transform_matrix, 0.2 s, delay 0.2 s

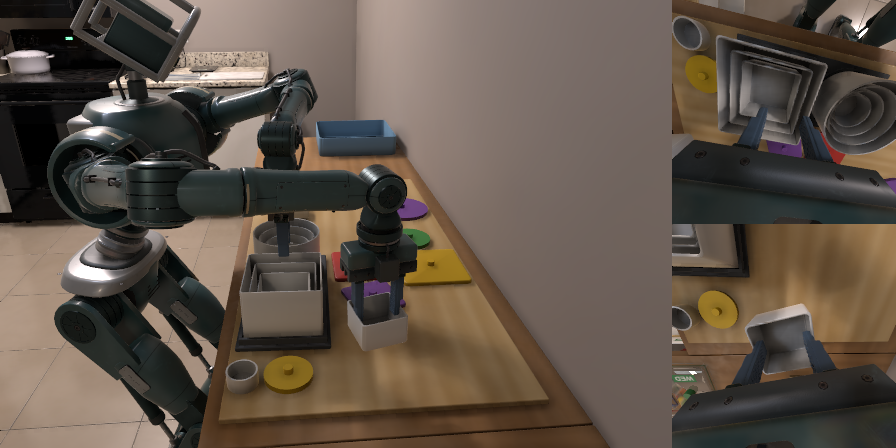R 550 -322 154, 0 0 -100, 91 41 0, 52. L 361 -152 176, 0 0 -100, -17 99 0, 46. Base. Camera 570 -1016 625, -11 90 -42, 99 12 0
right matrix: -0.410 0.912 0.002 0.550 0.912 0.410 0.000 -0.322 -0.001 0.002 -1.000 0.154; gripper: 0.052
left matrix: -0.985 -0.171 0.002 0.361 -0.171 0.985 0.003 -0.152 -0.002 0.002 -1.000 0.176; gripper: 0.046
base: 0.000 0.000 0.000

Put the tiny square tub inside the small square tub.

right matrix: -0.327 0.945 -0.004 0.487 0.945 0.327 -0.006 -0.275 -0.004 -0.006 -1.000 0.208; gripper: 0.054
left matrix: -0.984 -0.179 -0.002 0.353 -0.179 0.984 0.001 -0.051 0.002 0.002 -1.000 0.174; gripper: 0.015
